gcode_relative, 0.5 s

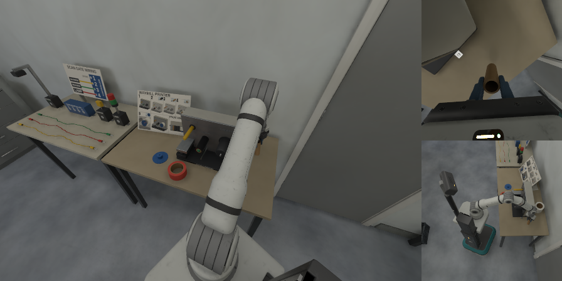R 252 -603 146, -10 -11 -99, -23 -97 13, 31. Base. Head -46 44. Camera -20 91 842, 50 -52 -70, -72 -69 0

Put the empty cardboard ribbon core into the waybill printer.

G91 G1 X1.8 Y111.2 Z17.0 A-6.9 B9.1 C5.2 S28.5
